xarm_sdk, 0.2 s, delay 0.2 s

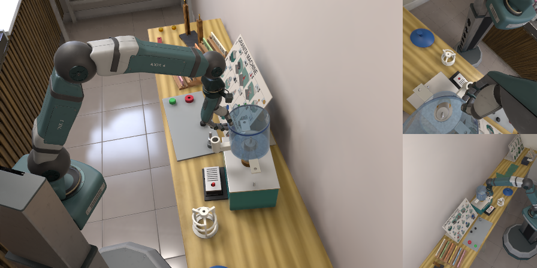R 379 -440 1126, 27 -55 -79, -34 71 -61, 3, tips 15 36 124, 23 53 125, 6 55 125. Base. Camera -386 -654 1954, 63 25 -74, 31 -95 -6
arm.set_servo_cartesian([378.7, -440.1, 1126.2, -142.1, 0.2, -154.6])
arm.set_gripper_position(24)
arm.move_thumb(14.8, 36.3, 123.8)
arm.move_index(22.7, 53.3, 124.7)
arm.move_middle(6.3, 54.6, 124.7)
base.move(0.0, 0.0, 0.0)

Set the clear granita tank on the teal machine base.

arm.set_servo_cartesian([378.2, -440.3, 1080.3, -141.5, 0.0, -154.0])
arm.set_gripper_position(0)
arm.move_thumb(15.3, 43.4, 122.3)
arm.move_index(22.1, 50.3, 123.6)
arm.move_middle(6.3, 49.4, 122.0)
